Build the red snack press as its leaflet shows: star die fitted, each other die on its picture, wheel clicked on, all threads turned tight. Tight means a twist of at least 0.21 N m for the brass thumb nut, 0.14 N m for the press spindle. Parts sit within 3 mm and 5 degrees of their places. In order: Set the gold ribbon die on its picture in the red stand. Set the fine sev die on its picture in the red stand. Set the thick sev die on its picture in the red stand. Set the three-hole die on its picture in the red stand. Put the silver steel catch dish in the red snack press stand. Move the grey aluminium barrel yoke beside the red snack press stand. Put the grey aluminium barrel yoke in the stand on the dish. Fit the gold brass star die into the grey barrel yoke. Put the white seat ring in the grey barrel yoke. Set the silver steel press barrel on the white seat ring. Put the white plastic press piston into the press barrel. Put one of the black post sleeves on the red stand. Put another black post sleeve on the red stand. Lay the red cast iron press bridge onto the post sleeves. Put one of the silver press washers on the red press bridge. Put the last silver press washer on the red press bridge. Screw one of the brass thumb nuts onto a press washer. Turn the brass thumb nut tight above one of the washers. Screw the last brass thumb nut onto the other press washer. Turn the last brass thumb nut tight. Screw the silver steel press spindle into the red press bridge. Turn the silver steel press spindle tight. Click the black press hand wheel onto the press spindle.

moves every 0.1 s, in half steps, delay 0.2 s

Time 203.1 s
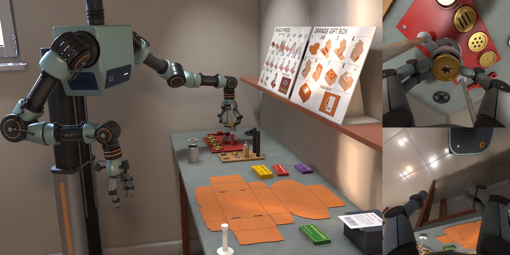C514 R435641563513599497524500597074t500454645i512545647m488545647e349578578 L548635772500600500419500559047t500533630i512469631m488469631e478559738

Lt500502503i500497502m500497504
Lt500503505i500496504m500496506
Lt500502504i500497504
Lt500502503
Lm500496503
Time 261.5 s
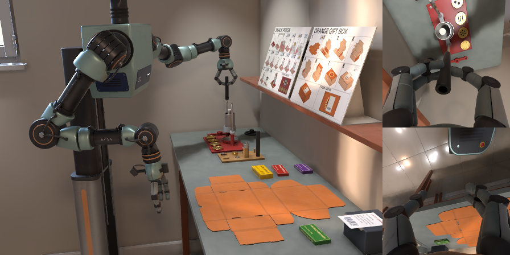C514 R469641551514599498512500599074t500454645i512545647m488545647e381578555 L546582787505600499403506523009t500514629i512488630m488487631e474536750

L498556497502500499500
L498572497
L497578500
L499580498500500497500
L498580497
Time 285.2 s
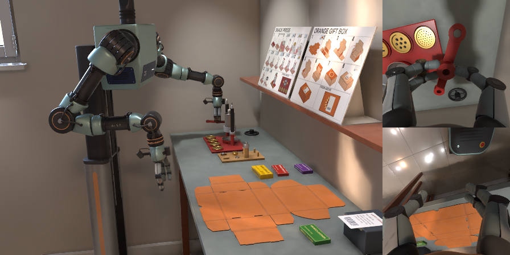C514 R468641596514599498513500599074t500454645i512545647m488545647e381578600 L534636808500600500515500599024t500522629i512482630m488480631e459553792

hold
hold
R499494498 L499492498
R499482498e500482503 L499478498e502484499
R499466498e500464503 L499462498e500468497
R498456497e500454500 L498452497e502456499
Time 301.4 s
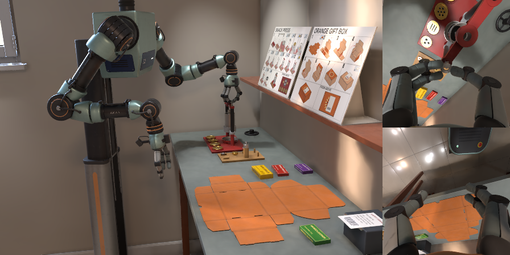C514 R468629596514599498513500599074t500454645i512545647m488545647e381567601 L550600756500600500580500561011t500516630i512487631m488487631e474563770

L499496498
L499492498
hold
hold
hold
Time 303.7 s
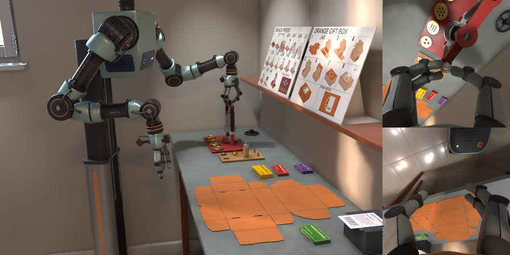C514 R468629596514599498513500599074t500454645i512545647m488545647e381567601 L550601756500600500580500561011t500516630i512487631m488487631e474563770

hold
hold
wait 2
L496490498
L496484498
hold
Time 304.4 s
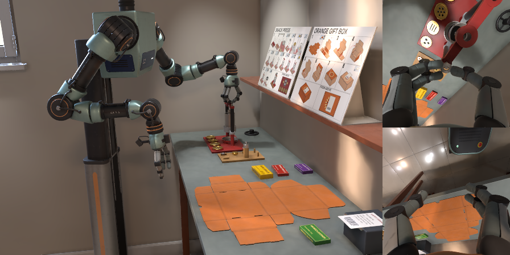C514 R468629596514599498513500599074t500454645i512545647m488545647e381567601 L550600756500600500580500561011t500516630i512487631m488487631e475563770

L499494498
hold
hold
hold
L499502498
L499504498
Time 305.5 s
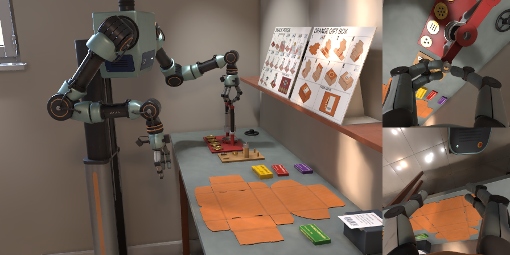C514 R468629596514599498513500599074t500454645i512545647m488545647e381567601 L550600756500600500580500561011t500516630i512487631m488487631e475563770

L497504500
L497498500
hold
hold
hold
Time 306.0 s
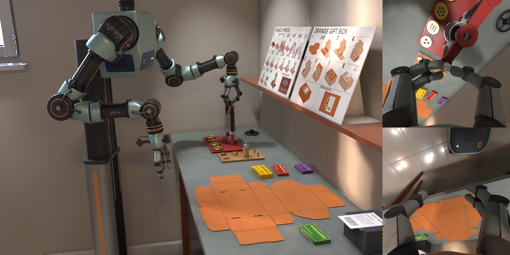C514 R468629596514599498513500599074t500454645i512545647m488545647e381567601 L550600756500600500580500561010t500515630i512487630m488488631e475563770

hold
hold
L497490500
L497484500
hold
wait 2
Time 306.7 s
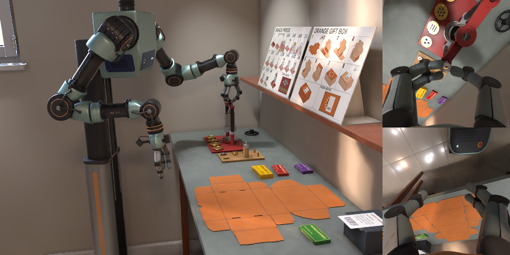C514 R468629596514599498513500599074t500454645i512545647m488545647e381567601 L550599756500600500579500561010t500515630i512487630m488488631e475562771

hold
L497502500
L496504501
L497504500
L497504500
hold
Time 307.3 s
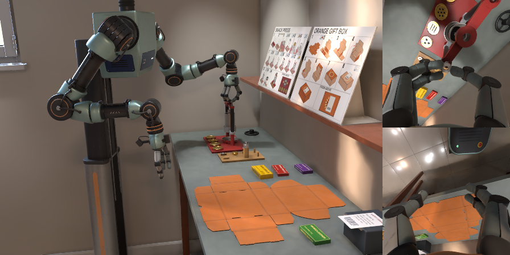C514 R468629596514599498513500599074t500454645i512545647m488545647e381567601 L549600756500600500580500561010t500515630i512487630m488488631e475562771

L497502500
L499502498
L497504500
L497496500
hold
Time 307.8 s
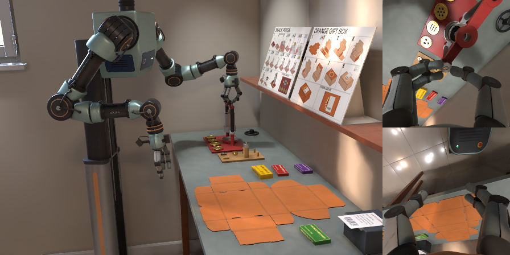C514 R468629596514599498513500599074t500454645i512545647m488545647e381567601 L550601756500600500580500561010t500515630i512487630m488488631e474563771

hold
hold
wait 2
L498492497
L498486497
L499488498
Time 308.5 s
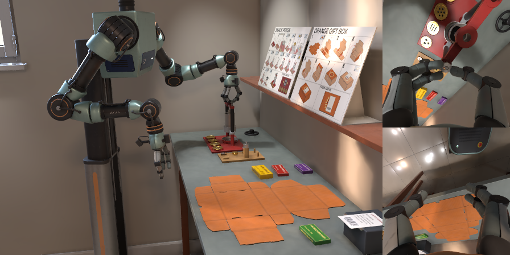C514 R468629596514599498513500599074t500454645i512545647m488545647e381567601 L549600756500600500580500561010t500515630i512487630m488488631e474562771

L499494498
hold
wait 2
L498502497
L497504495
L498504497
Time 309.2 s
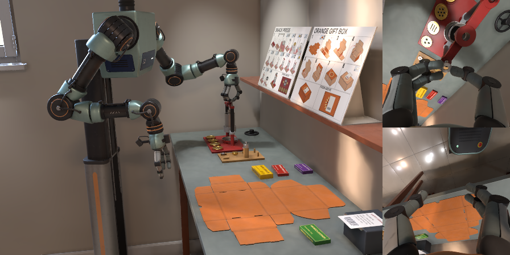C514 R468629596514599498513500599074t500454645i512545647m488545647e381567601 L550599756500600500580500561010t500515630i512487630m488488631e475562771

L497504500
L497502500
L497502500
L499502498
L497498500
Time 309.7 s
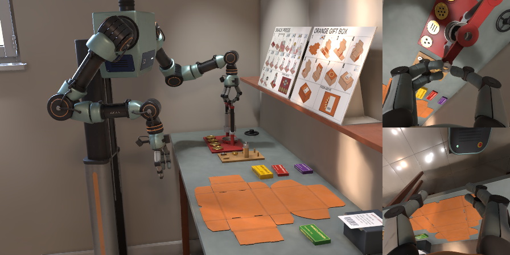C514 R468629596514599498513500599074t500454645i512545647m488545647e381567601 L550600756500600500580500561010t500515630i512487630m488488631e475563770

hold
hold
L499498498
hold
hold
L498490501
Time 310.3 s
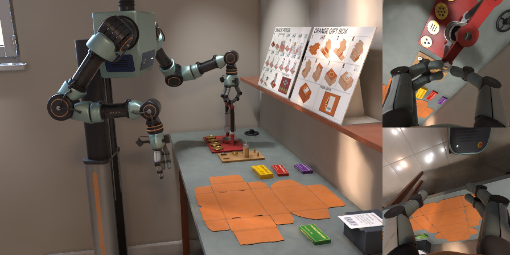C514 R468629596514599498513500599074t500454645i512545647m488545647e381567601 L550600756500600500580500561010t500515630i512487630m488488631e475563770

L498486501
L498488501
hold
hold
hold
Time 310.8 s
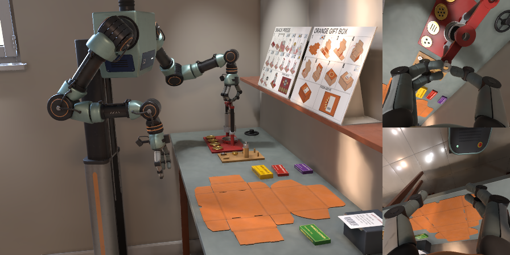C514 R468629596514599498513500599074t500454645i512545647m488545647e381567601 L550598756500600500580500561010t500515630i512487630m488488631e475562771

L499500498
L500504500
L498504501
L498504501
L497504500
hold
L497502500
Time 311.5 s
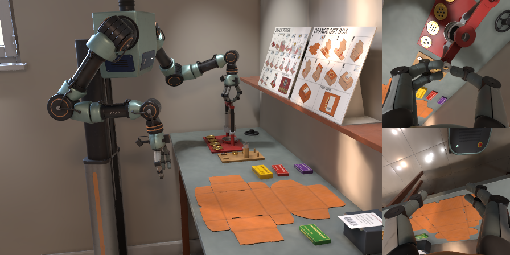C514 R468629596514599498513500599074t500454645i512545647m488545647e381567601 L550600757500600500580500561010t500515630i512487630m488488631e475562771

L499502498
L499504498
L497496500
hold
hold
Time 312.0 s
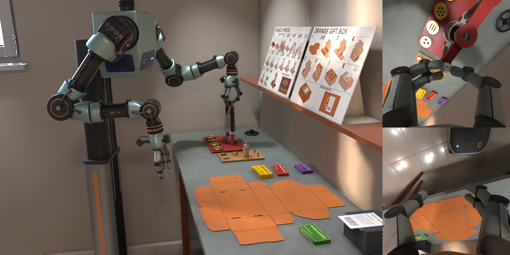C514 R468629596514599498513500599074t500454645i512545647m488545647e381567601 L550601756500600500580500561010t500515630i512487630m488488631e475563770

hold
hold
hold
L498490497
L497484495
L498488497
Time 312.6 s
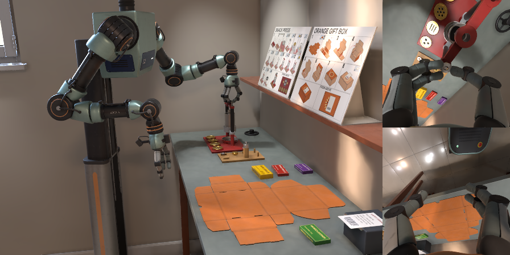C514 R468629596514599498513500599074t500454645i512545647m488545647e381567601 L550600756500600500580500561010t500515630i512487630m488488631e475562771

hold
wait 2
L496500498
L493502497
L493504497
L496504498
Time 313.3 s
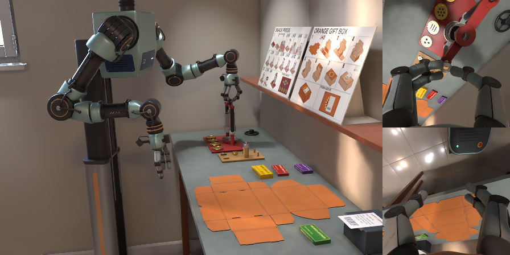C514 R468629596514599498513500599074t500454645i512545647m488545647e381567601 L550599756500600500580500561010t500515630i512487630m488488631e475562771

hold
L497502500
L497504500
hold
L497498500
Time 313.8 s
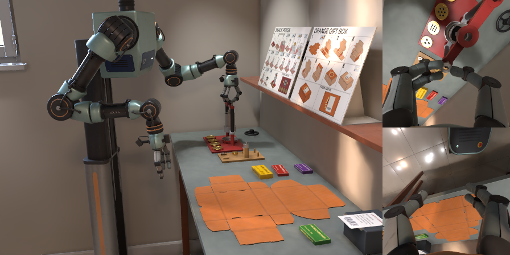C514 R468629596514599498513500599074t500454645i512545647m488545647e381567601 L549600756500600500580500561010t500515630i512487630m488488630e474563771

hold
hold
L499498498
hold
hold
L500492500
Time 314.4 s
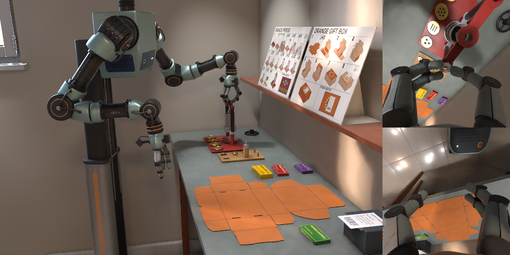C514 R468629596514599498513500599074t500454645i512545647m488545647e381567601 L549600756500600500580500561010t500515630i512487630m488488631e474563771

L502486499
L502488499
hold
hold
hold
hold
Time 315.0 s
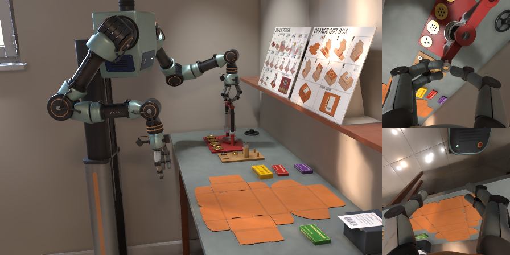C514 R468629596514599498513500599074t500454645i512545647m488545647e381567601 L550599756500600500580500561010t500515630i512487630m488488631e475562771

L498502497t500496497i500502500
L499506496
L500506497
L500502500
L497502500
L497502500
L497502500
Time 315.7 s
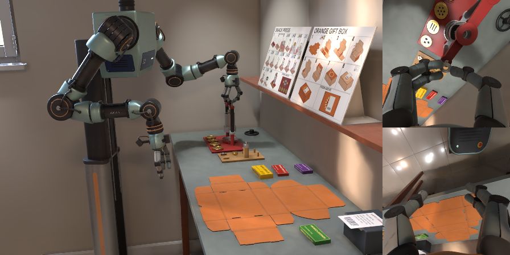C514 R468629596514599498513500599074t500454645i512545647m488545647e381567601 L550600756500600500580500561010t500515629i512487631m488487631e475563770

L497504500
L497498500
hold
hold
hold
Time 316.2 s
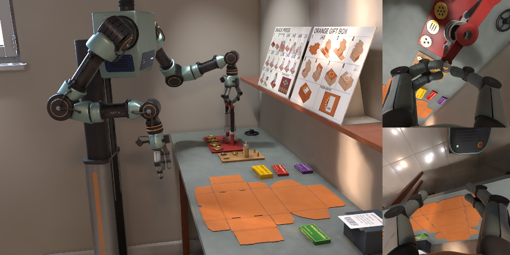C514 R468629596514599498513500599074t500454645i512545647m488545647e381567601 L550600756500600500580500561011t500515629i512487631m488488631e475563770

hold
hold
L497490500
L497484502t500497499i500503498
L497488502
hold
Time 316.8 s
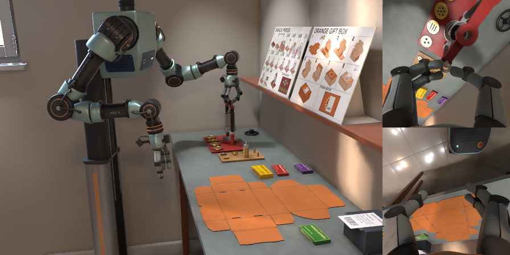C514 R468629596514599498513500599074t500454645i512545647m488545647e381567601 L550599756500600500580500561011t500515629i512487631m488488631e475562771

hold
hold
L497500500
L497504500
L497504500
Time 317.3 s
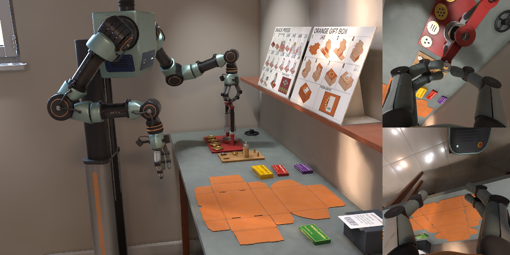C514 R468629596514599498513500599074t500454645i512545647m488545647e381567601 L550599756500600500580500561010t500515629i512487631m488488631e475562771

L499502498
L499500498
hold
L497498500
hold
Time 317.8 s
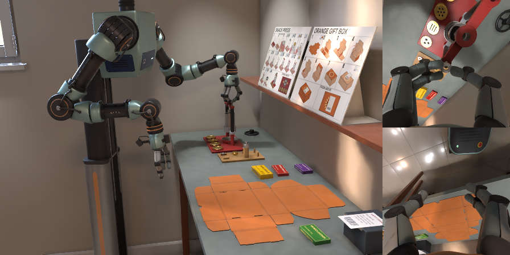C514 R468629596514599498513500599074t500454645i512545647m488545647e381567601 L550600756500600500580500561010t500515629i512487631m488488631e475562771

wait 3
L497500500
L497502500
hold
L498500497
L498500497
L497500500
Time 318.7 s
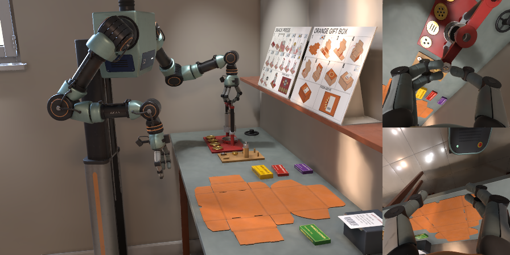C514 R468629596514599498513500599074t500454645i512545647m488545647e381567601 L550600757500600500580500561010t500515629i512487631m488488631e474563771

L497502500
L497502500
L497502500
L497502500
L499502498
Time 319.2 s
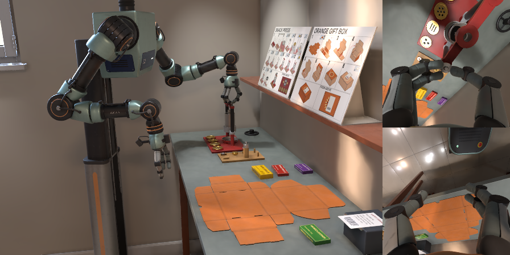C514 R468629596514599498513500599074t500454645i512545647m488545647e381567601 L550601756500600500580500561010t500515629i512487631m488488631e474563770

L499504498
L499506498
L496506498
L496506498
L497504500
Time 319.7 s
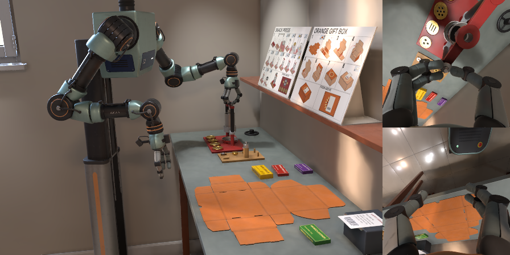C514 R468629596514599498513500599074t500454645i512545647m488545647e381567601 L550603756500600500579500561010t500515629i512487631m488488631e474564770

L499502498
L499500498t500498499i500502499m500501499
Lt500500499i500501500m500501500
Lt500502500i500498500m500498500
L497498500t500503500i500497500m500497500
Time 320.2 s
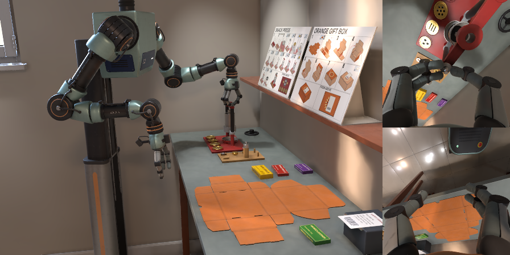C514 R468629596514599498513500599074t500454645i512545647m488545647e381567601 L550604756500600500580500561010t500516629i512487631m488488630e474564769

Lt500503500i500496500m500496500
Lt500501500m500496500
Li500498500
hold
hold
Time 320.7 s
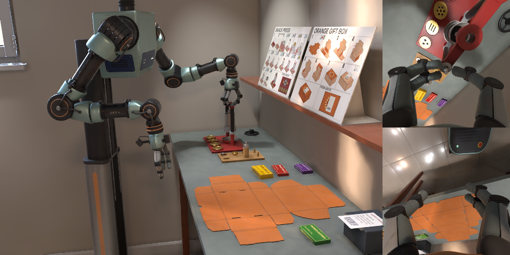C514 R468629596514599498513500599074t500454645i512545647m488545647e381567601 L550604756500600500580500561017t500518629i512484631m488483631e474564769

hold
L498470497t500504500i500496500m500496500
L497446492500498497500
L494458463499488491500
L488490430495474486500
L482528418495466489500
